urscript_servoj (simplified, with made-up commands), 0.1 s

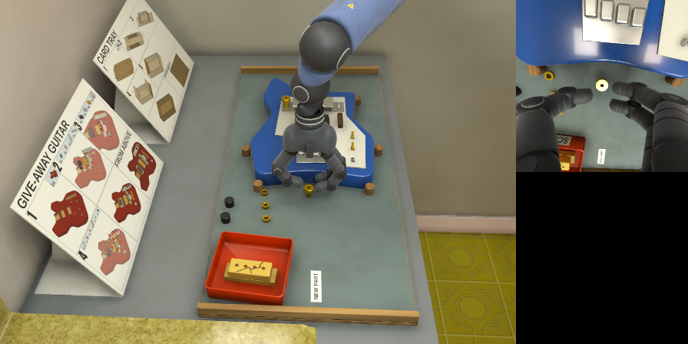R joints 115 28 -116 107 -71 17 -31, 738 -109 53, -1 0 -100, -96 -29 1, 26, tips 0 -25 159, 15 24 160, -15 23 160. Torso joints 548. Base. Camera 490 762 911, 29 -68 -67, -93 -35 -5
servoj([2.0085, 0.4938, -2.0267, 1.8661, -1.2355, 0.3024, -0.5329])
rq_move(211)
set_thumb([0.000, -0.025, 0.159])
set_index([0.015, 0.024, 0.160])
set_middle([-0.015, 0.023, 0.160])
set_torso([0.548])
set_base([0.000, 0.000, 0.0000])

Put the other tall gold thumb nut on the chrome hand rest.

servoj([2.0041, 0.4945, -2.0287, 1.8640, -1.2334, 0.2984, -0.5359])
rq_move(210)
set_thumb([0.000, -0.026, 0.158])
set_index([0.015, 0.024, 0.161])
